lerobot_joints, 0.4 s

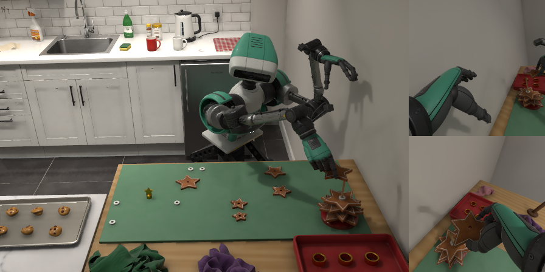R joints 126 31 -85 29 80 -71 44, 759 -370 250, 27 34 -90, 79 -61 0, 40, tips 16 9 124, 15 82 125, 6 45 62, -10 43 56, -22 42 51. L joints 95 -9 -16 102 10 -108 37, 546 4 391, 51 -38 -77, -84 -6 -53, 96, tips 15 12 123, 21 -106 124, 4 -106 125, -12 -107 122, -28 -104 102. Torso joints 167. Base. Camera 1372 -1542 1093, -63 60 -49, 70 71 -3
{"right_j1.pos": 125.8, "right_j2.pos": 30.6, "right_j3.pos": -84.7, "right_j4.pos": 29.0, "right_j5.pos": 80.4, "right_j6.pos": -71.3, "right_j7.pos": 44.2, "right_grip.pos": 41, "right_thumb_x.pos": 15.8, "right_thumb_y.pos": 8.7, "right_thumb_z.pos": 124.2, "right_index_x.pos": 14.8, "right_index_y.pos": 82.2, "right_index_z.pos": 125.2, "right_middle_x.pos": 6.4, "right_middle_y.pos": 44.6, "right_middle_z.pos": 62.5, "right_ring_x.pos": -10.2, "right_ring_y.pos": 43.4, "right_ring_z.pos": 55.6, "right_little_x.pos": -21.9, "right_little_y.pos": 41.6, "right_little_z.pos": 50.7, "left_j1.pos": 94.6, "left_j2.pos": -8.6, "left_j3.pos": -16.0, "left_j4.pos": 101.5, "left_j5.pos": 9.8, "left_j6.pos": -108.0, "left_j7.pos": 37.4, "left_grip.pos": 100, "left_thumb_x.pos": 15.2, "left_thumb_y.pos": 12.0, "left_thumb_z.pos": 123.1, "left_index_x.pos": 21.1, "left_index_y.pos": -105.7, "left_index_z.pos": 124.2, "left_middle_x.pos": 4.0, "left_middle_y.pos": -106.3, "left_middle_z.pos": 125.3, "left_ring_x.pos": -12.5, "left_ring_y.pos": -106.9, "left_ring_z.pos": 121.5, "left_little_x.pos": -28.1, "left_little_y.pos": -104.4, "left_little_z.pos": 102.2, "t1.pos": 166.6, "forward.pos": 0.0, "left.pos": 0.0, "turn_left.pos": 0.0}

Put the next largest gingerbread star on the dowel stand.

{"right_j1.pos": 125.1, "right_j2.pos": 30.5, "right_j3.pos": -84.6, "right_j4.pos": 33.2, "right_j5.pos": 79.1, "right_j6.pos": -71.1, "right_j7.pos": 49.0, "right_grip.pos": 26, "right_thumb_x.pos": 15.6, "right_thumb_y.pos": 27.8, "right_thumb_z.pos": 122.2, "right_index_x.pos": 16.9, "right_index_y.pos": 65.0, "right_index_z.pos": 123.3, "right_middle_x.pos": 6.4, "right_middle_y.pos": 44.7, "right_middle_z.pos": 62.5, "right_ring_x.pos": -10.5, "right_ring_y.pos": 42.8, "right_ring_z.pos": 55.7, "right_little_x.pos": -21.5, "right_little_y.pos": 41.6, "right_little_z.pos": 50.8, "left_j1.pos": 94.5, "left_j2.pos": -8.6, "left_j3.pos": -16.0, "left_j4.pos": 101.5, "left_j5.pos": 9.8, "left_j6.pos": -108.0, "left_j7.pos": 37.4, "left_grip.pos": 100, "left_thumb_x.pos": 15.1, "left_thumb_y.pos": 12.0, "left_thumb_z.pos": 123.1, "left_index_x.pos": 21.1, "left_index_y.pos": -105.7, "left_index_z.pos": 124.2, "left_middle_x.pos": 4.0, "left_middle_y.pos": -106.2, "left_middle_z.pos": 125.3, "left_ring_x.pos": -12.5, "left_ring_y.pos": -106.9, "left_ring_z.pos": 121.5, "left_little_x.pos": -28.1, "left_little_y.pos": -104.4, "left_little_z.pos": 102.2, "t1.pos": 166.6, "forward.pos": 0.0, "left.pos": 0.0, "turn_left.pos": 0.0}
